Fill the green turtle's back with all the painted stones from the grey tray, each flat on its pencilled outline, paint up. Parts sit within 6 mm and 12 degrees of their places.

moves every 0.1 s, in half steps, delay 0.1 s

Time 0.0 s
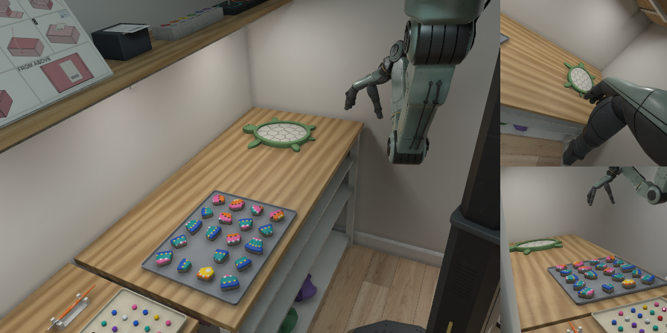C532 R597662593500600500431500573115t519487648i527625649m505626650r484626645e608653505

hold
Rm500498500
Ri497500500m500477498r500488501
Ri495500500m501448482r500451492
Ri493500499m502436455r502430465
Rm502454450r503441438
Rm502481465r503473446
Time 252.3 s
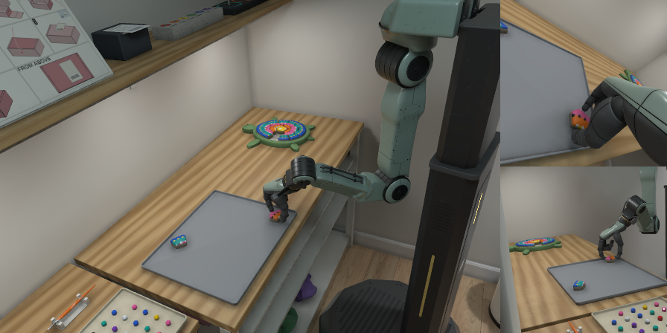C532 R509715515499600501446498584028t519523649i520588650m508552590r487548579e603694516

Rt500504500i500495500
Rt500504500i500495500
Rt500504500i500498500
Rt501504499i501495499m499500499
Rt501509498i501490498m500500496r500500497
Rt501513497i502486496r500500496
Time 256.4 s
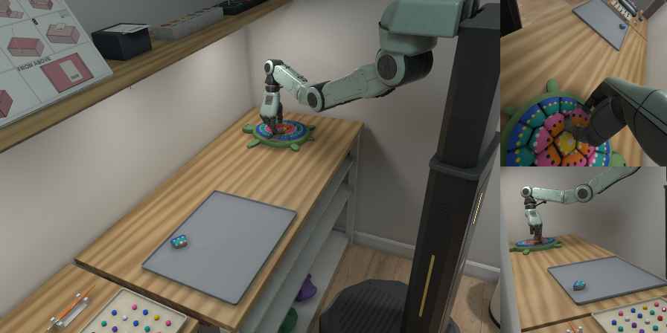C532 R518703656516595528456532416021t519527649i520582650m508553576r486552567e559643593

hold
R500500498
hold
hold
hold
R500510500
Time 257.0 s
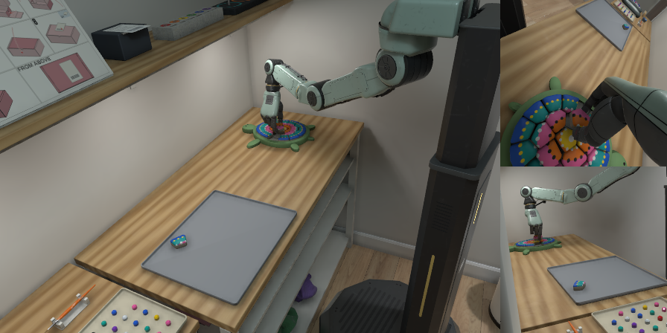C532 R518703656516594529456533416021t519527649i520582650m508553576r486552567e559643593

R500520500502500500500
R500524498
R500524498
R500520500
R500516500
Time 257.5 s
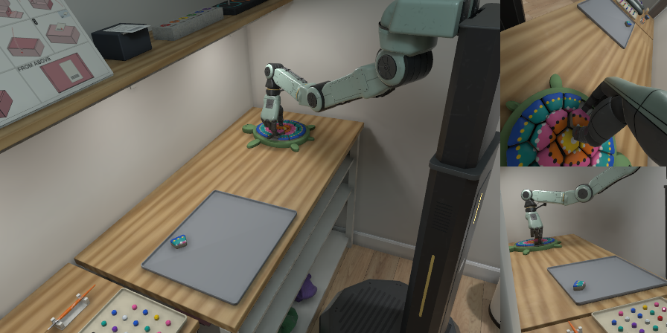C532 R518708656516594529456533416021t519527649i520582650m508553576r486552567e559644592

R500512500
R500508498
R500504498
hold
hold
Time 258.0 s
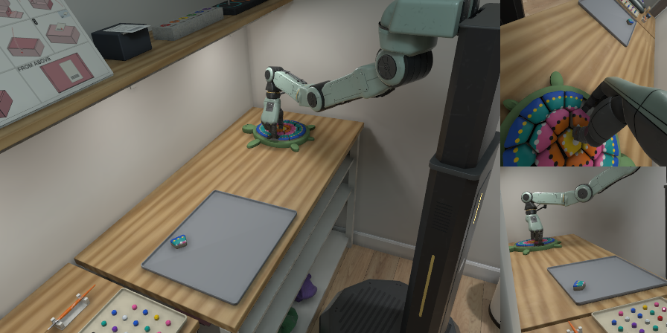C532 R518711657516594530456534417021t519527649i520581650m508553576r486552567e559644592

R502502500t501512498i502489498
Rt500504499i500496499
R502502502t500499500i500501500
R502500504
R502494504t500499500
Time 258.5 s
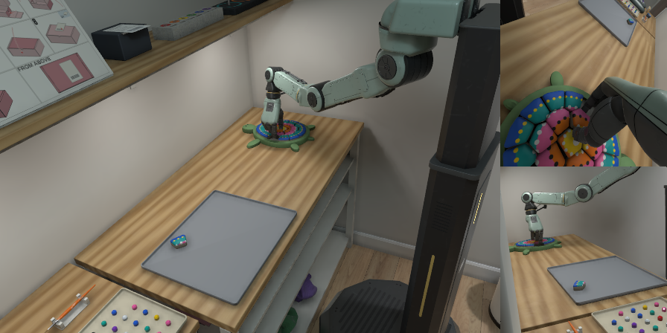C532 R518711657516594530456534417023t519526649i520583650m508553576r486552567e559644593

R502484504t500499500i500500499
R500466502t500497500i499504500m500499504r500498503
R500452500t500498500r500498504
R498444496i500504500m500499507r500498506
R497446492i500502500m500500507r500499506
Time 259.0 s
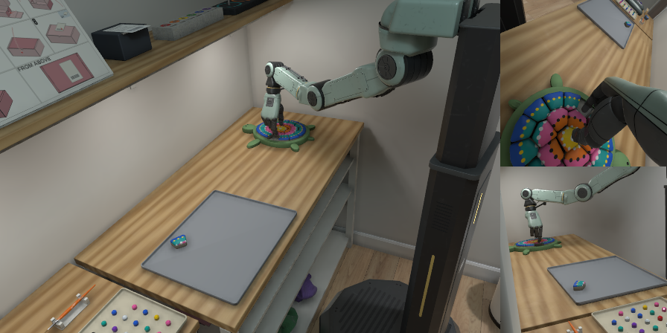C532 R519703657516594530456534417027t519524649i519586650m508552580r487550571e560643593

R497468494m500500507r500499506
R500490498m500500505r500499505
R500500500
Rm500500502r500500502
Ri500501500
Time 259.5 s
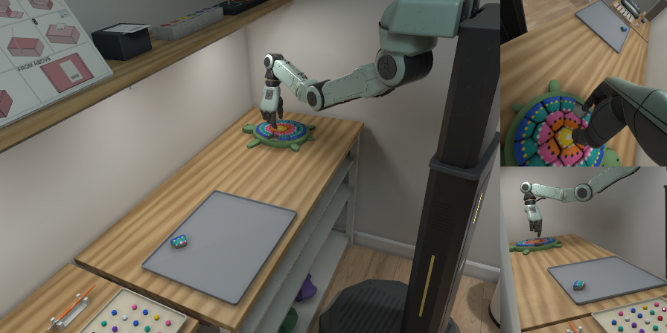C532 R518697656516594530456533417027t519523649i520588650m508552588r487548579e559643593

Rt500497501i499506501
Rt500485502i499517502
Rt501474501i500524501
Rt501471498i501529497
Rt501478497
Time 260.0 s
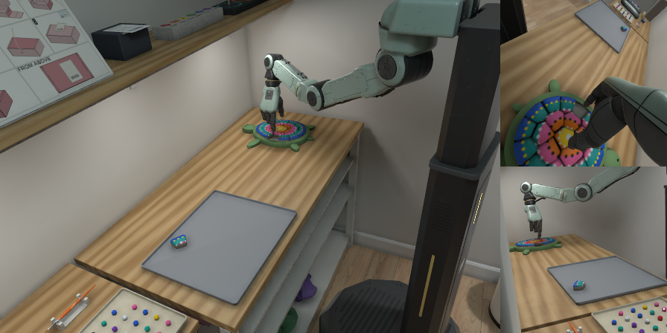C532 R518697656516594530456533417065t520499650i519614651m508552589r487549579e559643593

hold
Rt500495499
hold
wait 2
R487498487500506500500t500501501i500493502
R471498473498512502500t500505501i500489502
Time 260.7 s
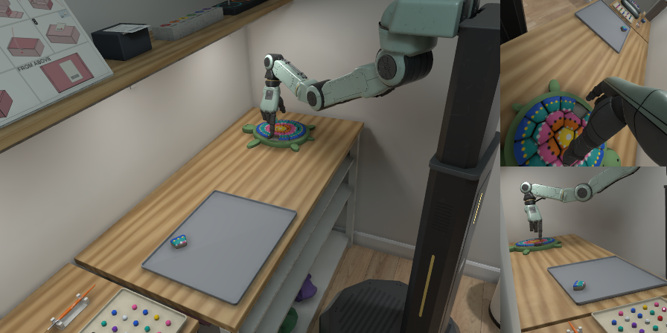C532 R518697656516594529456534417082t520487647i520624648m508552589r487549579e559644592

R454498456498520502500t500508501i500487501
R442496445496526502500t500511501i500489500
R429498429494532503500t500510501i500490500
R419498415494538505500t500507499i500490497
R417498408495540507500t500506499i500489491
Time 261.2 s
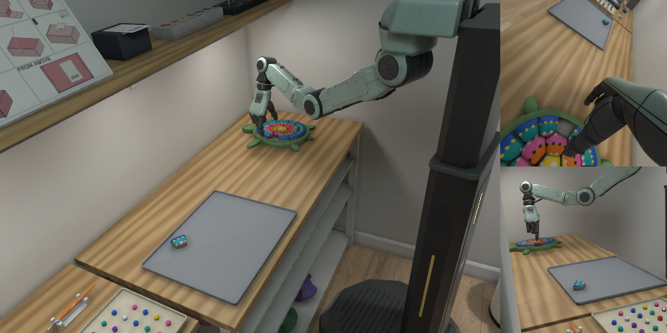C532 R503696641520595522436530429059t520500650i520605650m508552589r487549579e554652583

R419498408497542506500t500507499i500494492
R420498405497542506500t499508499i500496492
R424500403495540507500t500509494i501498494
R428500405495540507500t501511487
R430502404497540508500t501507497i500497499
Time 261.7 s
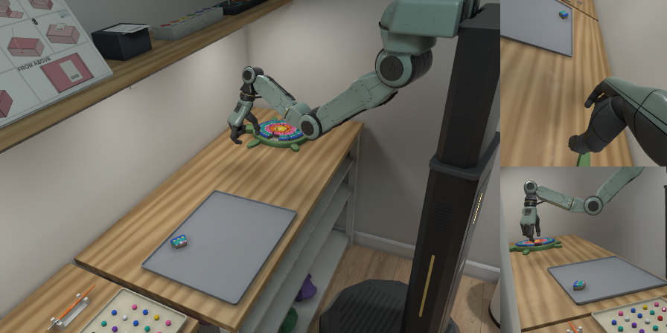C532 R481696614522597510412524458041t520513645i520594637m508552589r487549579e549663566

R432502400497542508500t500499501i499500500
R436502398497542508500t500501496i500501500
R440502397499540508500t499503496i500498499
R442504397499540506500t499509496i501493499m500500497r500500497
R444504397501540506500t499500498i500501500m499500500r500500501
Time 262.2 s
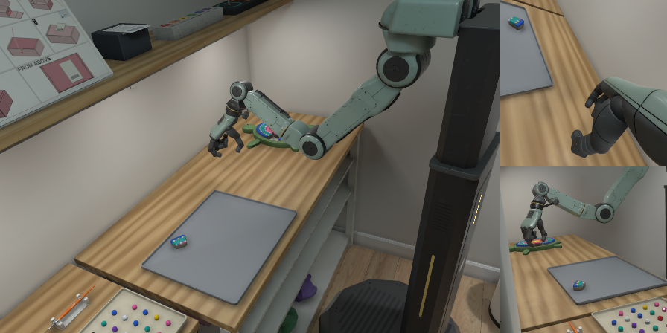C532 R463696585517599501402517495034t520519638i521592636m508552589r487549579e548672548

R445504395501540508500t500498497r500500501
R447506391501540508500
R449506390501542508500i500501500
R453506390503540508500
R457508388503540508500
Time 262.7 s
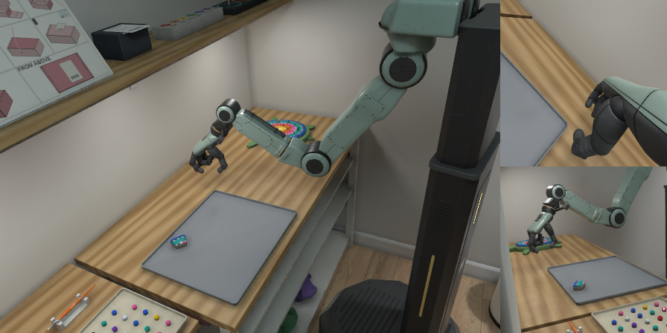C532 R448698556510599496406511534035t520519635i521594637m507552589r487549580e546676529

R459510385503540508500
R461508385503540506500
R462508383505542506500
R464510381505542506500
R466512381505540506500
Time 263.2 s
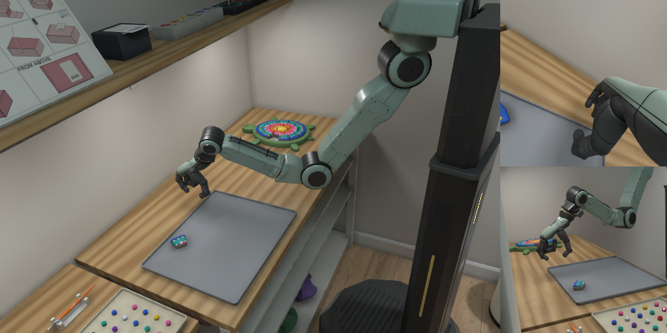C532 R436700524503600498426504567035t520519635i521594637m507552589r487549580e539672510

R468510383505538506500
R476508396504534504500
R481506413504530504500
R486506435502522502500
R492504455500514502500
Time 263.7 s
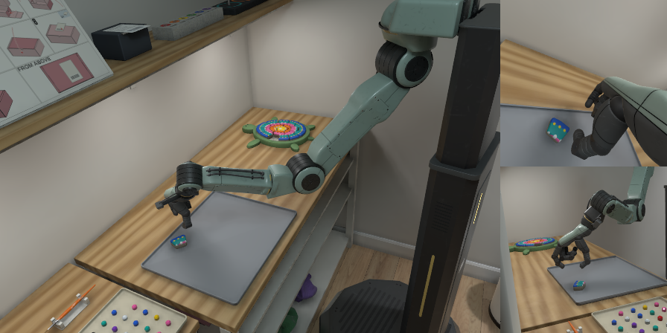C532 R429703496499600502452497587035t520519635i521594637m507552589r487549580e529660493

R496502478500508502500
R499500494500502500500
hold
hold
hold
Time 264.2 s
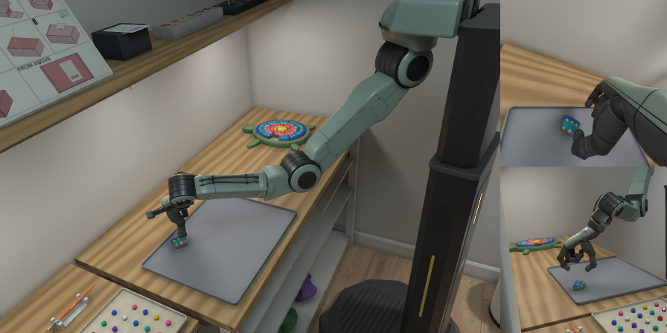C532 R429703491499600503456497590035t520519635i521594637m507552589r487549580e528658491

R500510500e500510502
R500524500e500524500
R500532502e500534500
R500526500e500530500
R500512500
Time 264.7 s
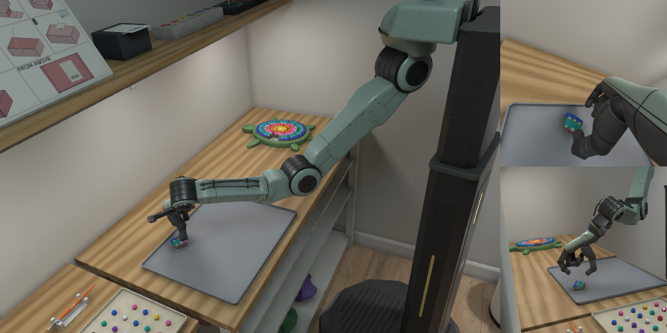C532 R429709491499600503456497590035t520519635i521594637m507552589r487549580e528664491

hold
hold
hold
hold
hold
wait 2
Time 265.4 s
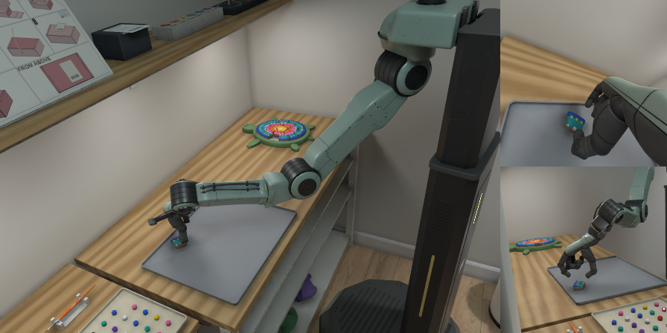C532 R429710491499600503456497590035t520519635i521594637m507552589r487549580e528664491

hold
R500516500t501501498i500499498
R502530500t502505493i501496494
R502536500i502495494
R500532500t501504496i501495497
R500522500t500503499i500496499
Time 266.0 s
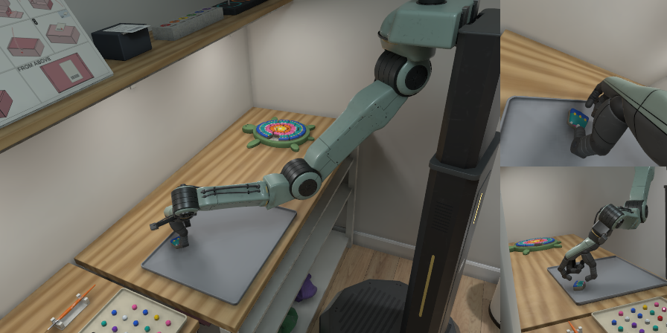C532 R429716491499600503456497590028t522523629i522589631m507552589r487549580e528665491

R502512500t500502500i500495500
R502506500i501495500
Rt501502500i501495500
R500500500t501505500i501495500
Rt500505500i500495500
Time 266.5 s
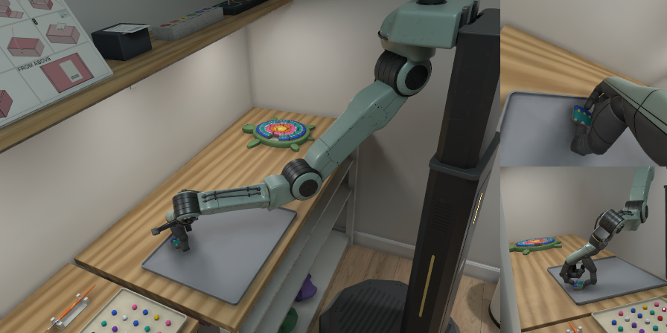C532 R429718491499600503456497590021t522527629i523582631m507552589r487549580e529665491

Rt500504500i500495500
Rt500501499i500498499
Rt500504498i501495497m501500497r500500497
R500500500t501508497i502492496m501500496r500500496
R500494500i502491496
R500486500t501509497i502489496m500500496r500500497
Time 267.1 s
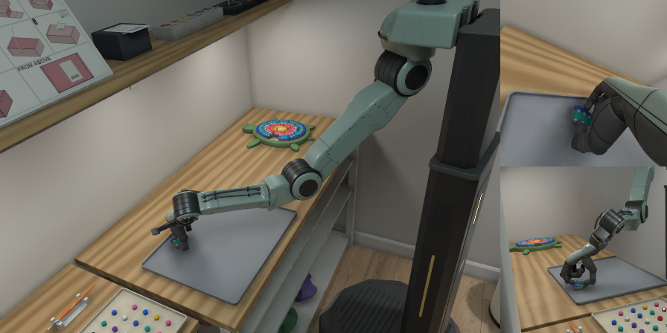C532 R429718491499600503456497590018t523529629i523581631m508552586r487549576e529665491

R500472500t500509497m500500496r500500497
R502460502m500500496r500500497
R508456515500494500500t500509496m500500496r500501497
R517462532498488500500m500500496r500501497
R527472552498482498500
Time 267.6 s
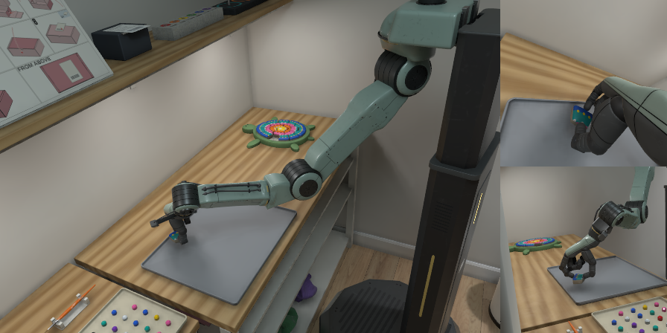C532 R430709493498600502453497588018t523529630i524580631m508552580r487549572e531668494

R533480565498476498500m500501497r500501497
R540488576498472498500
R547494588498468498500
R552496595498464498500m500501499r500501498
R555494605498462498500
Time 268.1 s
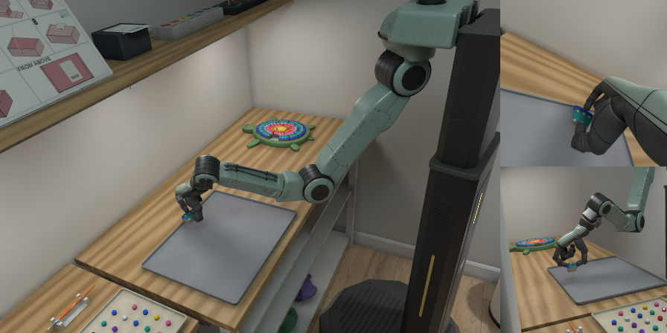C532 R441705514499600500432500573019t523529630i524580631m508553576r487551568e545682508

R557494611498460496500
R557494611498460496500
R557494611498460496500
R557496611498458496500
R557496611498458496500
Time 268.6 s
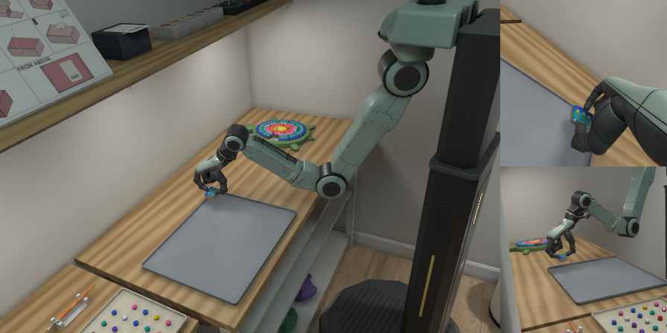C532 R456704544502600498409503542019t523529630i524580631m508554576r486551567e558689525

R557496611500460496500
R557498611500460496500
R557498609500458496500
R557498609499458494500
R557500611499458494500
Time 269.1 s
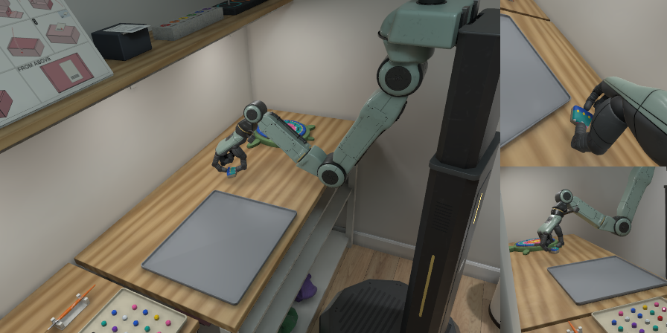C532 R472703574506600498400507503019t523529630i524580631m508554576r486551567e561688542

R557500611500458496500
R559500609500460496500
R559500609501460494500
R557502611501458494500
R557504609502458496500
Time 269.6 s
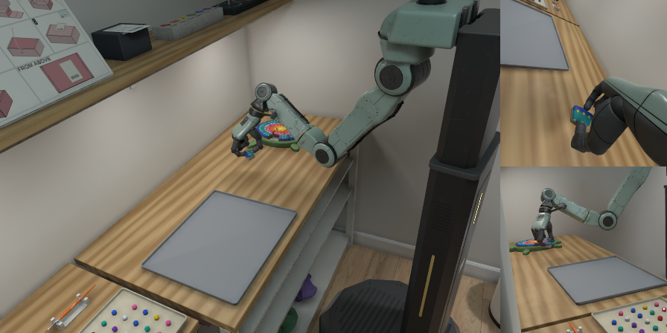C532 R488703605511599502407511464019t523529630i524580631m508554576r486551567e560678564

R557504609502460496500
R555502605504462496500
R549502594504464498500
R544504584504468498500
R542504576504470496500
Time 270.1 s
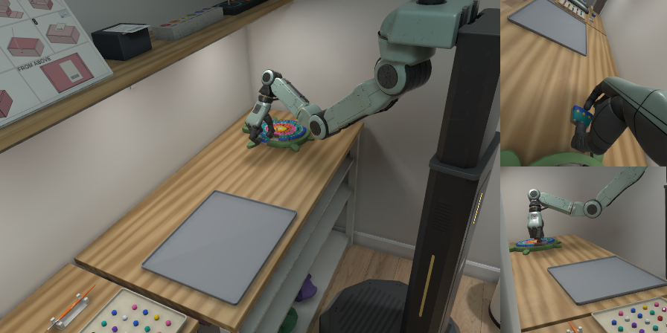C532 R503705633512599507427513433019t523529630i524580631m508554576r486551567e560661584

R537502571504472498500
R530502557504478498500
R524502544504484498500
R514500525502490500500
R505500512
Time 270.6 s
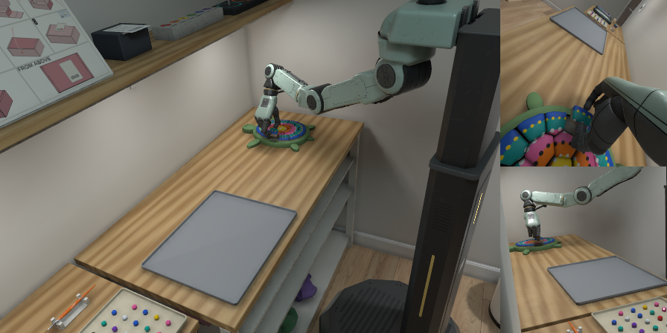C532 R512706650512599511443516419019t523529630i524580631m508554576r486551567e559645596

hold
hold
hold
R500508498498500500500
R500518498496498502500
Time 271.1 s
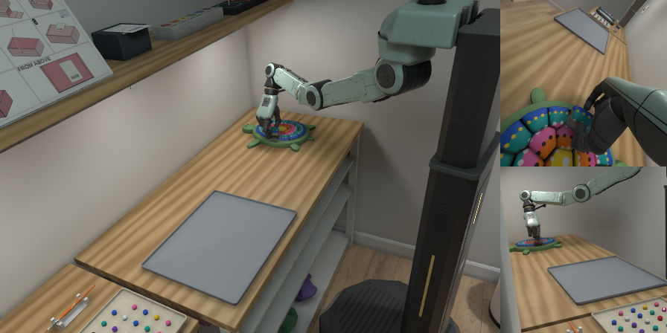C532 R512706651512599511443516419019t523529630i524580631m508554576r486551567e559644596

R500522500
R500520502498500502500
R498516502500500502500
R498514500
R500512498
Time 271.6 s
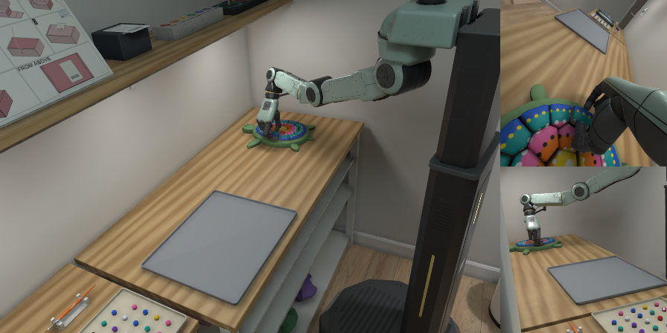C532 R512712651510599509444513418019t523529630i524580631m508554576r486551567e559641597

R500506500
hold
R500500500
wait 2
R500500500t500507497i501492497
Rt500502499i500497499
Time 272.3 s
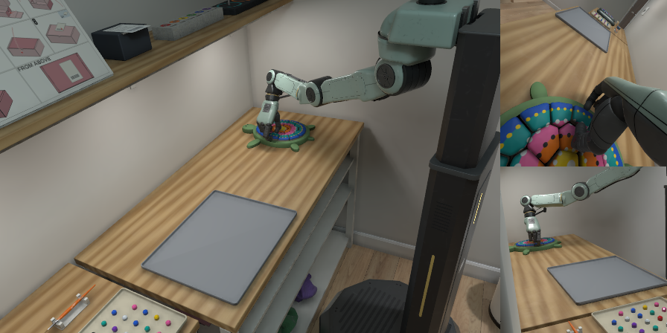C532 R512713650510599510444513418019t523529630i524580631m508554576r486551567e559641598

R502500502t500499500i500501500
R502498502
R500492502t500498500i500501500
R500486500t500497500i500504500m500499505r500498504
R500474500t499494499i499507499m500498508r500497507
